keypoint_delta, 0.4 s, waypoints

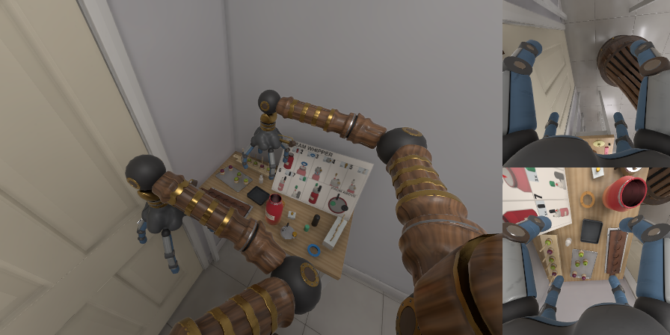R 63 574 648, 0 100 -1, -98 0 -22, 163, tips 0 -93 179, 90 0 179, 0 90 179, -90 0 179. L -241 589 312, 0 100 0, 98 0 19, 195, tips 0 110 179, 110 0 179, 0 -110 179, -110 0 179. Base. Camera 810, 0 68 73, 100 0 0

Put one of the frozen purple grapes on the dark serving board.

R453549523473500500527501501t500511500i483500500m500483500r517500500 L500500500500500500500500500 B500500500
